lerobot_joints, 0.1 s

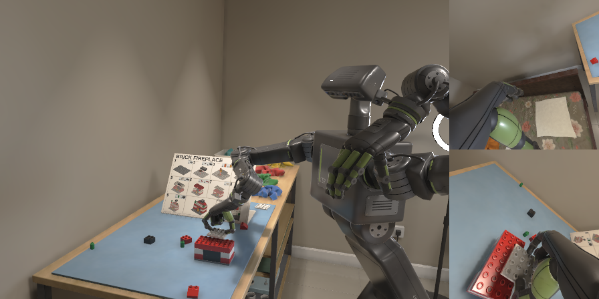R joints 70 45 -91 128 35 -103 113, 413 -188 893, 1 -1 -100, 84 -54 1, 30, tips 16 16 108, 16 78 108, 7 45 64, -10 42 58, -22 41 52. L joints 59 118 -19 123 115 -81 20, 276 403 1228, 0 0 -100, -100 0 0, 96, tips 15 12 123, 21 -106 124, 4 -106 125, -13 -107 122, -28 -104 102. Torso joints 438. Base. Camera 677 973 1410, -23 -96 -18, -97 23 3
{"right_j1.pos": 69.5, "right_j2.pos": 45.3, "right_j3.pos": -91.1, "right_j4.pos": 127.8, "right_j5.pos": 34.8, "right_j6.pos": -102.8, "right_j7.pos": 113.1, "right_grip.pos": 31, "right_thumb_x.pos": 15.7, "right_thumb_y.pos": 16.2, "right_thumb_z.pos": 108.1, "right_index_x.pos": 15.8, "right_index_y.pos": 77.9, "right_index_z.pos": 108.3, "right_middle_x.pos": 6.6, "right_middle_y.pos": 44.7, "right_middle_z.pos": 64.4, "right_ring_x.pos": -10.3, "right_ring_y.pos": 41.9, "right_ring_z.pos": 57.9, "right_little_x.pos": -21.7, "right_little_y.pos": 41.5, "right_little_z.pos": 52.3, "left_j1.pos": 58.9, "left_j2.pos": 118.5, "left_j3.pos": -18.9, "left_j4.pos": 122.6, "left_j5.pos": 115.2, "left_j6.pos": -80.6, "left_j7.pos": 20.4, "left_grip.pos": 100, "left_thumb_x.pos": 15.0, "left_thumb_y.pos": 12.0, "left_thumb_z.pos": 123.1, "left_index_x.pos": 21.1, "left_index_y.pos": -105.7, "left_index_z.pos": 124.2, "left_middle_x.pos": 4.0, "left_middle_y.pos": -106.2, "left_middle_z.pos": 125.3, "left_ring_x.pos": -12.6, "left_ring_y.pos": -106.9, "left_ring_z.pos": 121.5, "left_little_x.pos": -28.2, "left_little_y.pos": -104.4, "left_little_z.pos": 102.2, "t1.pos": 437.6, "forward.pos": 0.0, "left.pos": 0.0, "turn_left.pos": 0.0}

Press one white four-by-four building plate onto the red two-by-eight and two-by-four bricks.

{"right_j1.pos": 69.2, "right_j2.pos": 41.0, "right_j3.pos": -92.3, "right_j4.pos": 128.4, "right_j5.pos": 33.5, "right_j6.pos": -103.7, "right_j7.pos": 112.9, "right_grip.pos": 15, "right_thumb_x.pos": 15.9, "right_thumb_y.pos": 20.0, "right_thumb_z.pos": 107.5, "right_index_x.pos": 15.8, "right_index_y.pos": 74.0, "right_index_z.pos": 107.3, "right_middle_x.pos": 6.6, "right_middle_y.pos": 44.8, "right_middle_z.pos": 64.4, "right_ring_x.pos": -10.5, "right_ring_y.pos": 42.1, "right_ring_z.pos": 57.8, "right_little_x.pos": -21.1, "right_little_y.pos": 40.7, "right_little_z.pos": 52.8, "left_j1.pos": 59.0, "left_j2.pos": 118.5, "left_j3.pos": -19.0, "left_j4.pos": 122.6, "left_j5.pos": 115.3, "left_j6.pos": -80.6, "left_j7.pos": 20.4, "left_grip.pos": 100, "left_thumb_x.pos": 15.0, "left_thumb_y.pos": 12.0, "left_thumb_z.pos": 123.1, "left_index_x.pos": 21.1, "left_index_y.pos": -105.7, "left_index_z.pos": 124.2, "left_middle_x.pos": 4.0, "left_middle_y.pos": -106.2, "left_middle_z.pos": 125.3, "left_ring_x.pos": -12.6, "left_ring_y.pos": -106.9, "left_ring_z.pos": 121.5, "left_little_x.pos": -28.2, "left_little_y.pos": -104.4, "left_little_z.pos": 102.2, "t1.pos": 438.0, "forward.pos": -0.1, "left.pos": 0.1, "turn_left.pos": 0.0}
